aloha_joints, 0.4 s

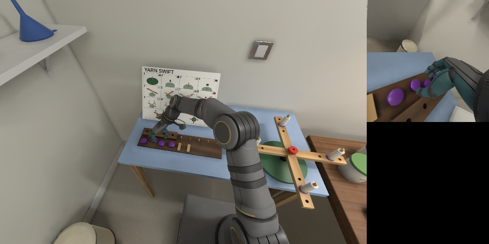R joints -19 47 21 77 25 58 -100, 406 353 67, 0 -1 -100, -50 87 0, 40, tips 12 13 104, 18 65 105, 3 66 105. Torso joints 514. Base. Camera 16 172 682, 64 11 -76, 17 -99 0
[-0.329, 0.827, 0.374, 1.349, 0.442, 1.008, -1.744, 0.49, 0.012, 0.013, 0.104, 0.018, 0.065, 0.105, 0.003, 0.066, 0.105, 0.514, 0.000, 0.000, 0.000]

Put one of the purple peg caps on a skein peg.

[-0.328, 0.847, 0.375, 1.354, 0.443, 0.985, -1.758, 0.50, 0.012, 0.013, 0.104, 0.018, 0.066, 0.105, 0.003, 0.066, 0.105, 0.514, 0.000, 0.000, 0.000]
